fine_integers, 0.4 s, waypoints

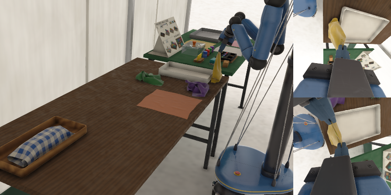R 369 -144 1039, 32 25 -91, 95 -10 31, 3. L 361 -54 1040, 31 -27 -91, 95 5 31, 2. Base. Camera -16 2235 1632, 33 -86 -40, -92 -39 7
36884,-14412,103941,22041,20843,6432,285,36090,-5446,103974,19126,19356,415,238,0,0,0

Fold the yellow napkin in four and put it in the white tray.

37774,-14120,101726,22137,21377,5924,481,36974,-5154,101659,19609,19411,42,7,9,0,0
